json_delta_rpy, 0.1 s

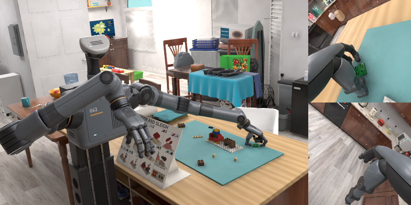R 495 -102 409, 0 0 -100, 100 0 0, 96, tips 17 -13 122, 29 106 123, 6 107 125, -18 107 121. L 308 842 10, 0 0 -100, -73 -68 0, 28, tips 17 -16 107, 27 -77 109, 6 -44 75, -13 -40 67. Base. Camera 1309 -649 862, -76 58 -30, 63 78 -8

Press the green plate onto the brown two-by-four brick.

{"left": {"grip": 0.21, "thumb": {"thumb_x": 0.0, "thumb_y": -1.0, "thumb_z": 0.0}, "index": {"index_x": 0.0, "index_y": 1.0, "index_z": 0.0}}}
